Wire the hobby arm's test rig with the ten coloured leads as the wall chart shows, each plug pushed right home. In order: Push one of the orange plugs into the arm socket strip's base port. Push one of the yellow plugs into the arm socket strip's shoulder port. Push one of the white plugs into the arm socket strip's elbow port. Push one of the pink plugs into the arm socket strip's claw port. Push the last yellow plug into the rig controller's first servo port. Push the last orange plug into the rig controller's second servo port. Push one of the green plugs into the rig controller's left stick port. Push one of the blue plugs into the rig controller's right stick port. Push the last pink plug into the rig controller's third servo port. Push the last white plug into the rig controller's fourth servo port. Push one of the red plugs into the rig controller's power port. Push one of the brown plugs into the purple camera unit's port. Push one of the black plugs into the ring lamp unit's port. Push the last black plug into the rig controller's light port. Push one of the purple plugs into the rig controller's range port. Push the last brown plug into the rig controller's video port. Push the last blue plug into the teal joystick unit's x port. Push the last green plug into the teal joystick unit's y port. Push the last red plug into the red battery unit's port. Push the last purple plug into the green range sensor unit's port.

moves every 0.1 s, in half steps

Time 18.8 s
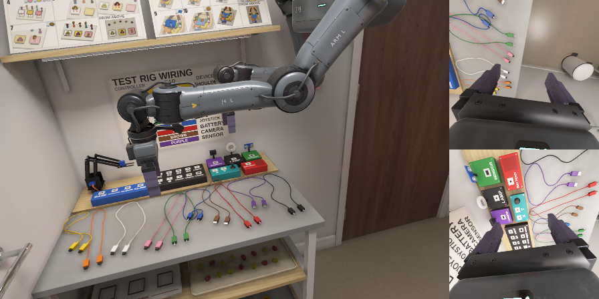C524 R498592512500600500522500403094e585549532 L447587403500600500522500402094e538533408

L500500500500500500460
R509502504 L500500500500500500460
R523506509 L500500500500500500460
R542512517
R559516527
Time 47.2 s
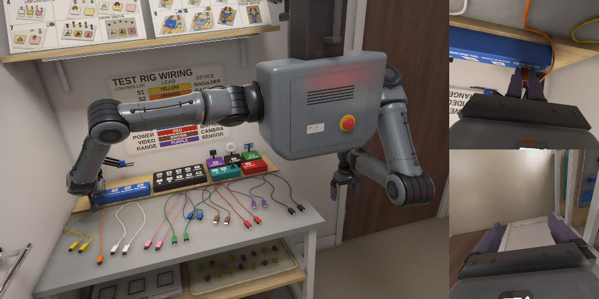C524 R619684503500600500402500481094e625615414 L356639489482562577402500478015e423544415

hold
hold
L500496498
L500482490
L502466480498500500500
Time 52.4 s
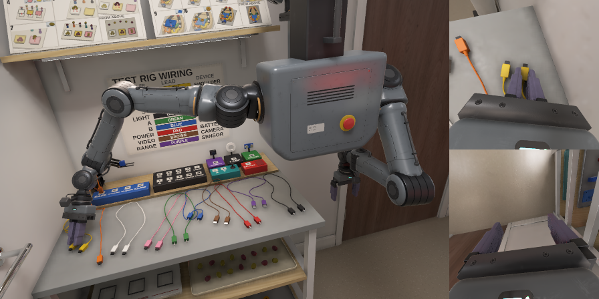C524 R620684503500600500402500481094e625615414 L358650423485581443403500525015e418539456

L500458506524498495500e511434474
L500446514530496493500e515426474
L503446530534494491500
L509454544534492491500
L511462556534488493500
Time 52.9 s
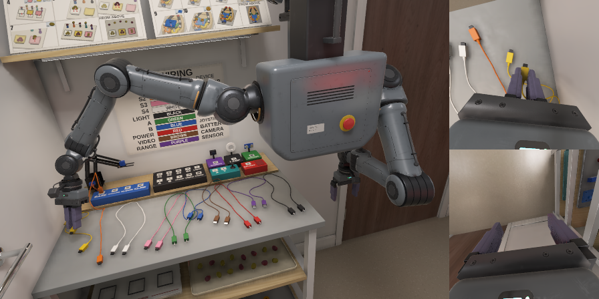C524 R620684503500600500402500481094e624615414 L359637431494595469402500519015e422521447

L511466564536486493500
L510468568536486495500
L512470568534486495500
L512470568534488497500
L510470568536488497500
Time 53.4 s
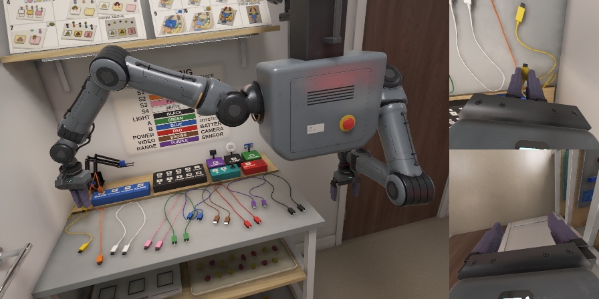C524 R620684503500600500402500481094e624615414 L362628450500600501400500507015e426513435

L511474566536486497500
L511478564536488499500
L511482562536488501500e513500450
L511484562536488501500
L511488560536488501500
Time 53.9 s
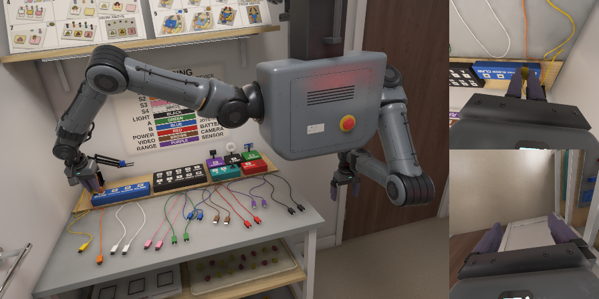C524 R620684503500600500402500481094e624615414 L365623467498594534400500494015e429513422

L511492560538488503500
L509496558538488505500
L509498556536490505500
L509500556536490505500e501528474
L509504554536490505500e496530482
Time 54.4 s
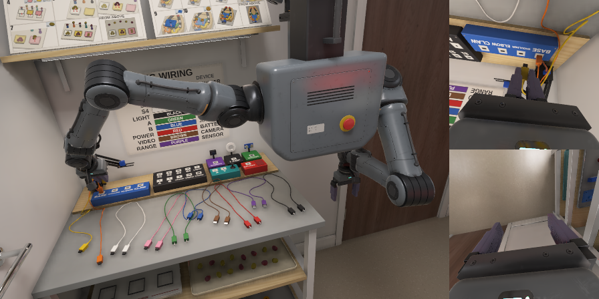C524 R620684503500600500402500481094e624615414 L368622482491579561401500485015e430520410

L509514550534490505500e492540484
L507524542530490507500e488546490
L507538530520494504500e486546500
L504544518510496502500
L500536508504498502500
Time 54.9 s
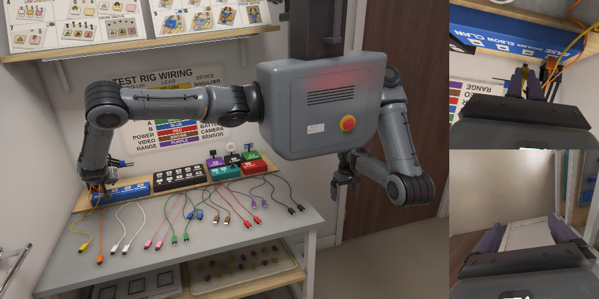C524 R620684503500600500402500481094e625615414 L370631492483562576402500478015e427532409

L500524500
L500512498
hold
hold
hold
L500504500
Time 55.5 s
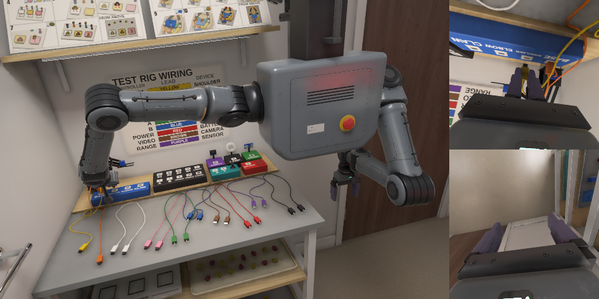C524 R620684503500600500402500481094e625615414 L370633492482562576403500478015e426534410

L500508500
L500510500
L500510500
L500512500
L500512500
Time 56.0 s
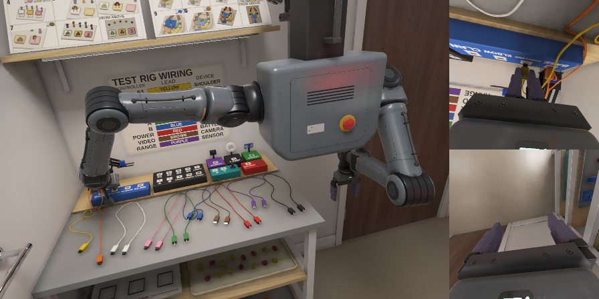C524 R620684503500600500402500481094e625615414 L370636492482562576403500478015e425535411

L500512500
L500512500
L500512500
L500516500
L502520500
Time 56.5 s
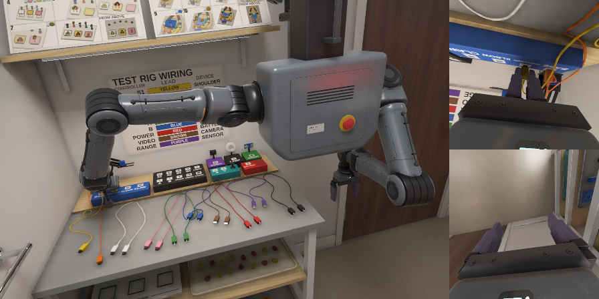C524 R619684503500600500402500481094e625615414 L369638492482561577402500478015e425537412

L502520500
L502514500
L502504500
L502502500
hold
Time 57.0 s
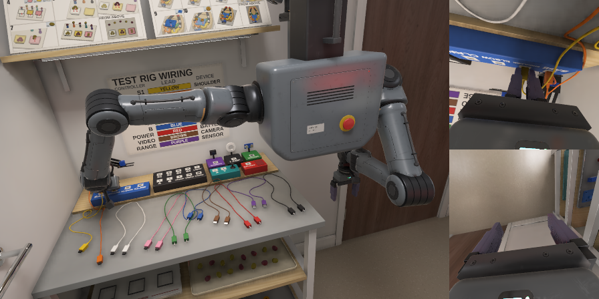C524 R620684503500600500402500481094e625615414 L369639492482562577403500478015e424537412

hold
L502502500500500500513
hold
hold
hold
hold
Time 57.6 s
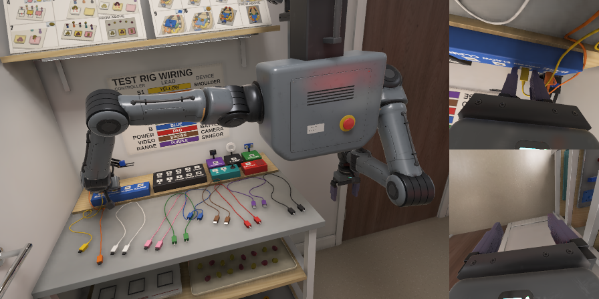C524 R620684503500600500402500481094e625615414 L370639492482562577403500478028e424537413

hold
L498494498
L502480490
L506464478498502498500
L511450458490502498500
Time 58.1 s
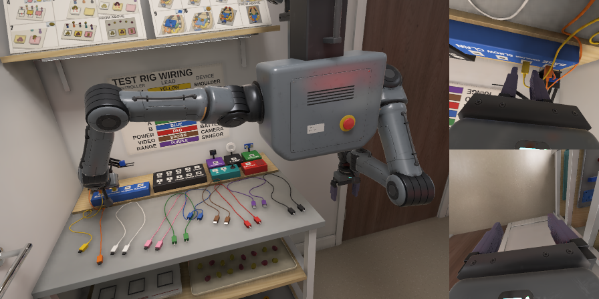C524 R620684503500600500402500481094e625615414 L371633488483563576402500478028e426534410

L515444442482504496503
L519456438474506493500
L521474440466508493504
L521484442462510493500
L521488442462510493500
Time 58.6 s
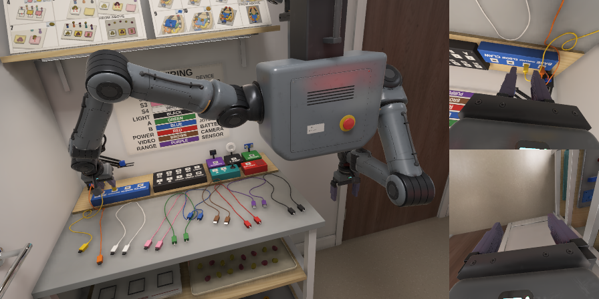C524 R620684503500600500402500481094e625615414 L376624472491583555401500485032e434515408

L521494442462508493500
L521500440462508495500
L521504440464508495500
L523508439464508495500
L523512439462508495500
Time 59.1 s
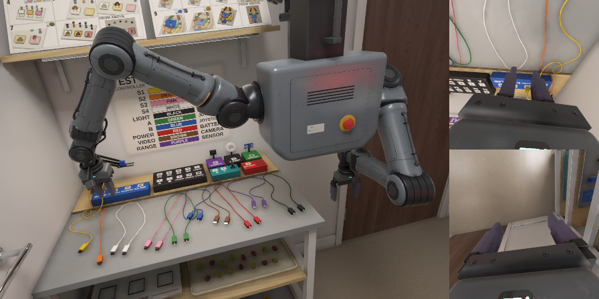C524 R620684503500600500402500481094e625615414 L382625455498597524400500492032e437503417

L521516438462510497503
L521520438462510499500e493484556
L523522437462508499500e491490556
L523524437462508499500e489498552
L523524437464508499500e487506550
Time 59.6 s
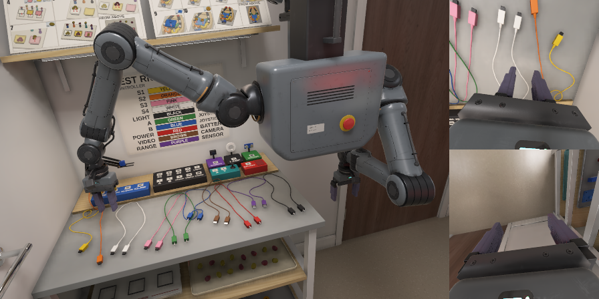C524 R620684503500600500402500481094e625615414 L388631438500599489400500501035e435500431

L523524437464510501500
L523524437462510501500
L523524439462508501500
L523526441464508503500
L519526446466508503500
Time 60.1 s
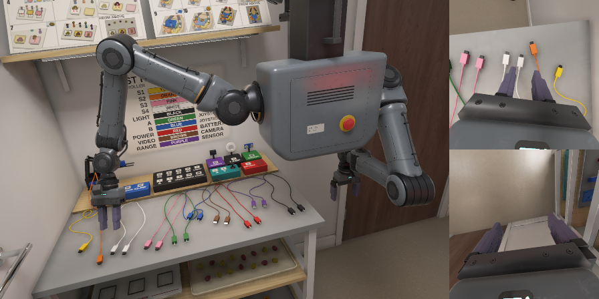C524 R620684503500600500402500481094e625615414 L395637421496590456400500509035e430505443

L515526458470506503500
L509524474474504503500
L504522486480502502500
L502518494486500502500
L502512498492500502500
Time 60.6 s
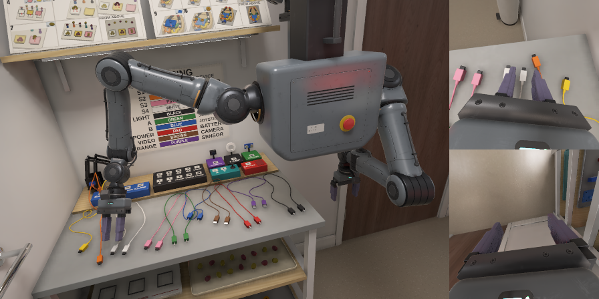C524 R620684503500600500402500481094e625615414 L396643416493580440401500512035e424517448

hold
hold
hold
L498512500500498500488
L498526500500496500500
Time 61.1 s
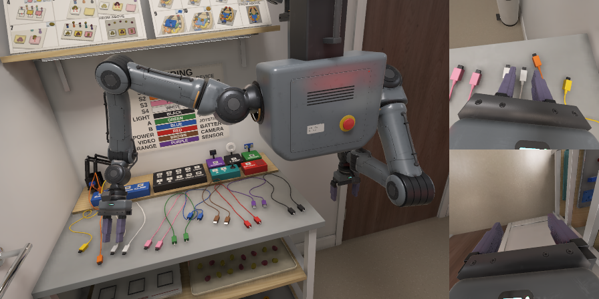C524 R620684503500600500402500481094e624615414 L396645416493579439401500511035e423519448

L500532500500496500500
L500532500
L500524500
L500514500
L500508502
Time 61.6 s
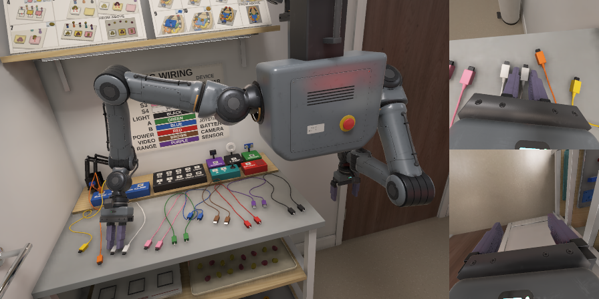C524 R620684503500600500402500481094e624615414 L396652415494579439400500509023e420526446

hold
L500502500
L500502500500500500477
hold
hold
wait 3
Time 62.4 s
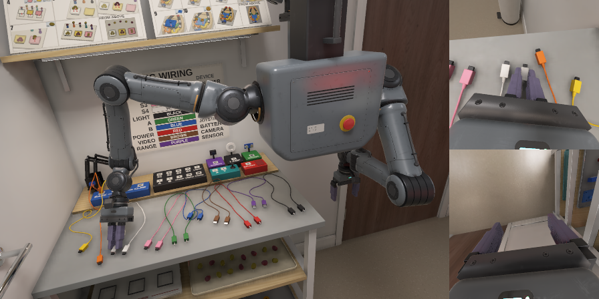C524 R620684503500600500402500481094e624615414 L396652416494579439400500509015e420526446

hold
hold
L500490500506500500500
L500474500514500498500
L498456506524498497500
L496446514530498497500e538414491
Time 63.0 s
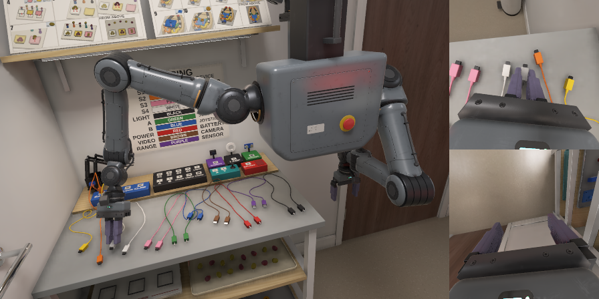C524 R620684503500600500402500481094e624615414 L396647416495585447400500509015e424517446

L493448534534496497500e538424483
L493456554536494497500e537438473
L489462566536492497500e531452467
L488466574536490499500e527464463
L486466580536490499500e525472461
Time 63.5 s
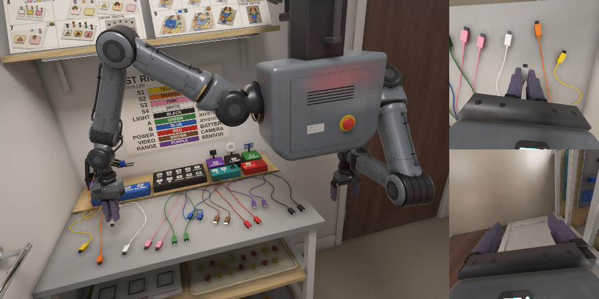C524 R620684503500600500402500481094e624615414 L393634433499598481400500502015e433501438

L486468580536492499500e521480458
L486470578536492501500e517488454
L486472578536490501500e515494452
L486476576538490501500e511502454
L486478576538492503500e507508454
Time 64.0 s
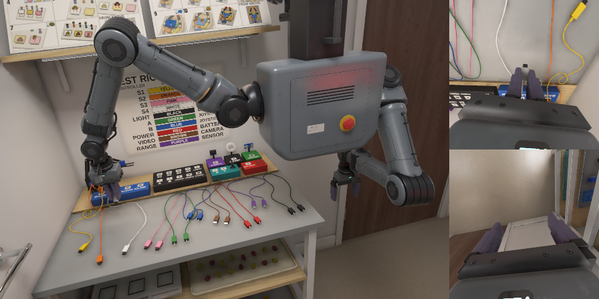C524 R620684503500600500402500481094e624615414 L389626455499599515400500493015e438498426

L488480574536492503500
L488484572536492503500
L486490570536492503500
L486492570536492505500
L489496566536492507500
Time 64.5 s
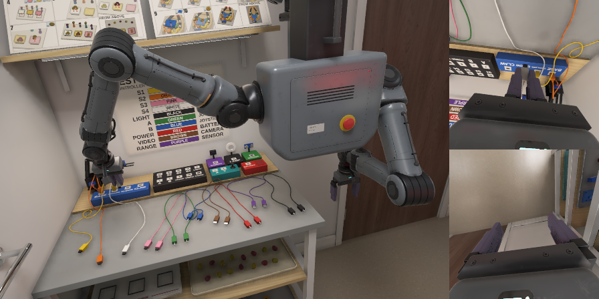C524 R620684503500600500402500481094e624615414 L386622475493588547401500486015e437504414

L491498564536492507500
L491502564536494507500
L489504562536494507500
L491514558534494507500
L493526550530494505500
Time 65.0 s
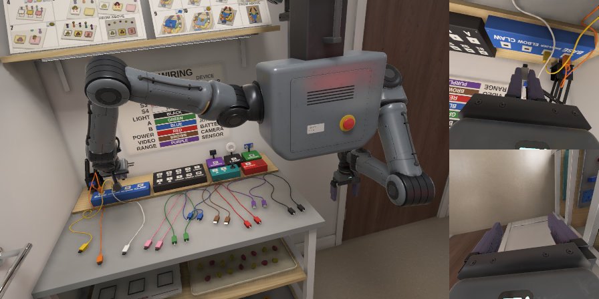C524 R620684503500600500402500481094e625615414 L383625491485568572402500480015e433518408

L495538534520496504500
L498544518510496502500
L498536508504498502500
L500522502
L498512498
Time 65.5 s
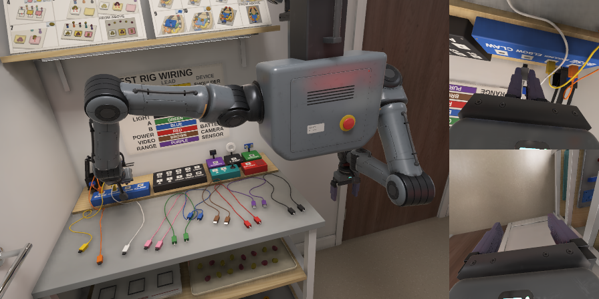C524 R620684503500600500402500481094e625615414 L383633495482562577402500478015e427528411

hold
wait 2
L500502500
L500506500
L500510500
L500510500
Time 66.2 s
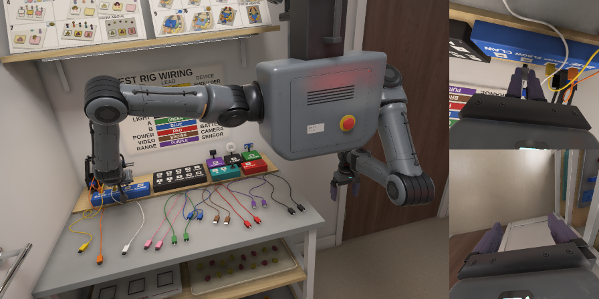C524 R620684503500600500402500481094e625615414 L383635495483562577402500478015e427529411

L500510498
L500510498
L500512500
L500512500
L502512500
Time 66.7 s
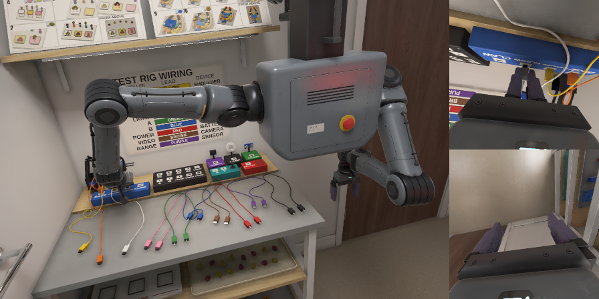C524 R620684503500600500402500481094e625615414 L382637495483561577402500478015e426531412

L502514500
L502518500
L502520500
hold
L502506500
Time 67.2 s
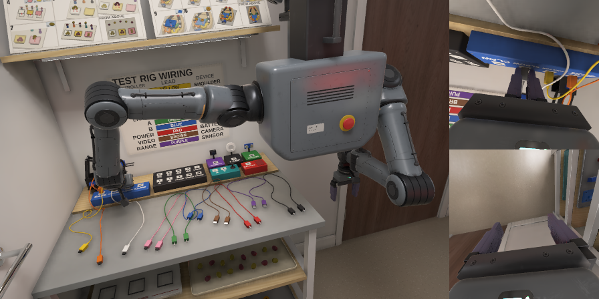C524 R619684503500600500402500481094e625615414 L382639495483561577402500478015e425533413

L502502500
hold
hold
L502502500500500498513
hold
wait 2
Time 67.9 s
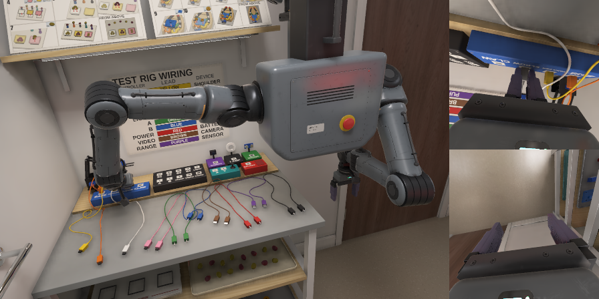C524 R619684503500600500402500481094e625615414 L382639495483561577402500478015e425532413

hold
hold
hold
hold
L500494498
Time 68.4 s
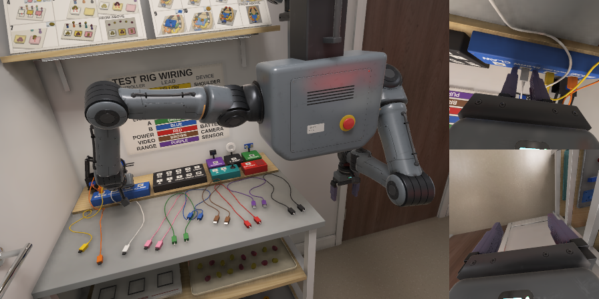C524 R620684503500600500402500481094e625615414 L383639495483562577402500478028e425532413

L502482490
L504466478498500500500
L511450462492502500500
L519444450486504498503
L525458445476508495500
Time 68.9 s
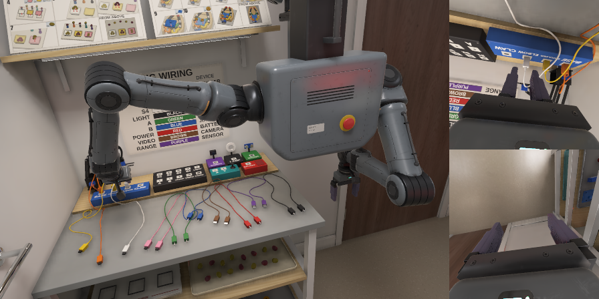C524 R620684503500600500402500481094e625615414 L386628485485568572402500480028e431521408

L529474445468510493500
L531482447466510493500
L531486447466510493500
L531492445466510495500e521442532
L531496445466510495500
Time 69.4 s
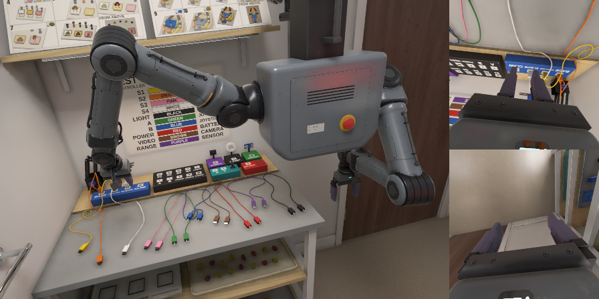C524 R620684503500600500402500481094e625615414 L395624470494588548401500489031e439503411

L531502445464510495500
L531504445464512497503
L531508445466512497500
L533512445466510497500
L533516443466510499500
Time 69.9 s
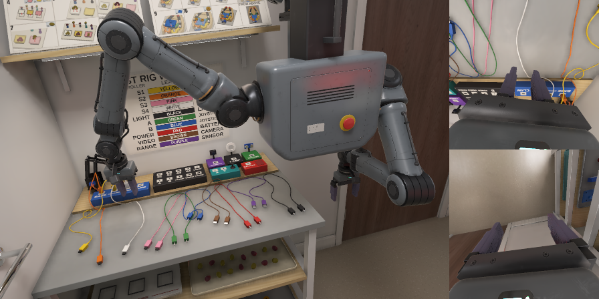C524 R620684503500600500402500481094e625614414 L404626455500599517400500499034e442493422

L531518441466510501500
L531520441464510501500e495490554
L533522441464510501500e491498556
L535522443466512501500e487504550
L533522443466512503500e483510546
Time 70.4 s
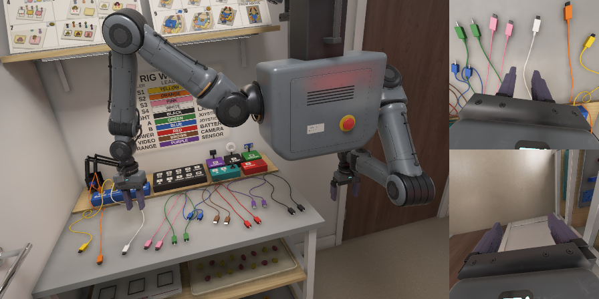C524 R620684503500600500402500481094e625615414 L413631438498599484400500510034e441492436

L531522441466510503500e479518546
L533522441466510503500
L533524443466510505500
L531524447466510505500
L527524455470508505500
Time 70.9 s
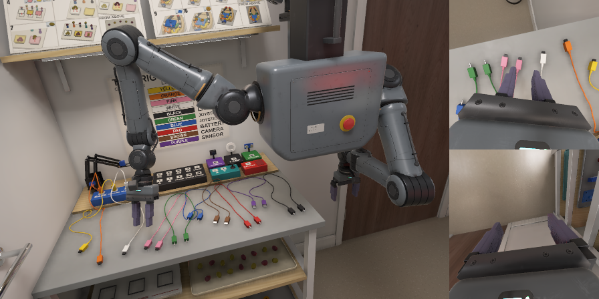C524 R620684503500600500402500481094e625615414 L421637424492590457402500518034e433500447

L519524464474506505500
L513522476478504506500
L508520488482502504500
L504516496488500504500
L500510500492500502500
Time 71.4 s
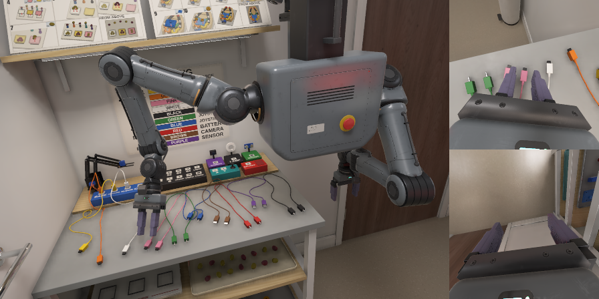C524 R620684503500600500402500481094e625615414 L424643418487579440402500521034e425514452

hold
L500502500
hold
hold
L500502500500500500492
L498512500
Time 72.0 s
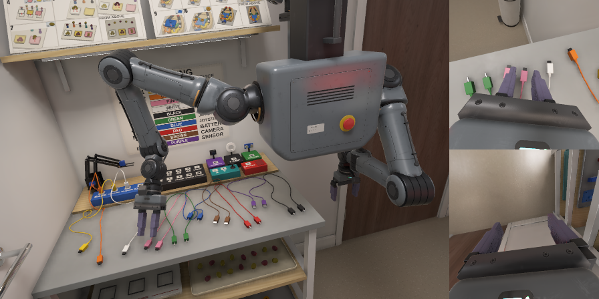C524 R620684503500600500402500481094e625615414 L424644418487579440402500522034e424516452

L496524502500498500500
L498530502
L500532500
L498524500
L500514500
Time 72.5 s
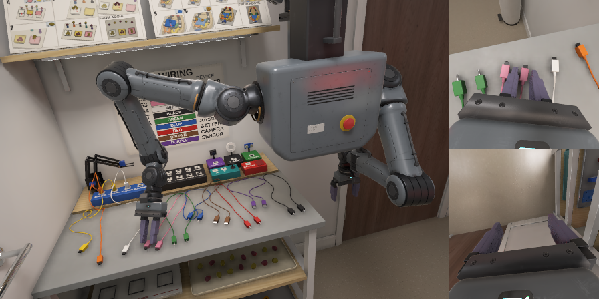C524 R620684503500600500402500481094e625615414 L423651419488579439402501521026e421524450

L500508502
hold
hold
L500502500502500500474
hold
L500502500500500500500
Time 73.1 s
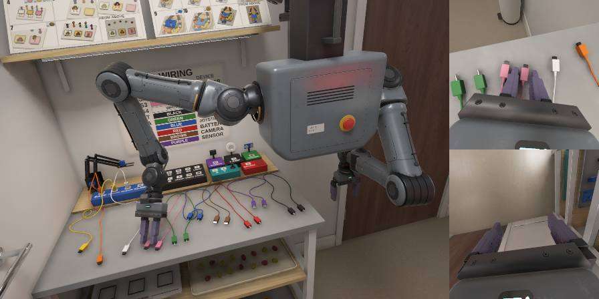C524 R620684503500600500402500481094e625615414 L423652419487579440402500521026e421524450

hold
hold
hold
hold
hold
L502488500506500498500
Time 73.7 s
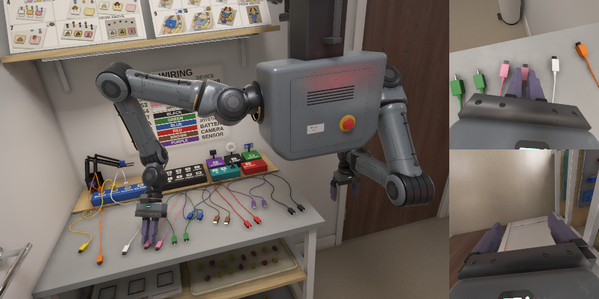C524 R620684503500600500402500481094e625615414 L423652419487579440402500521015e421524450

L500474500514500496500e524440513
L496456506524498497500
L494446516530496495500
L489448534534494493500
L483456554536492493500
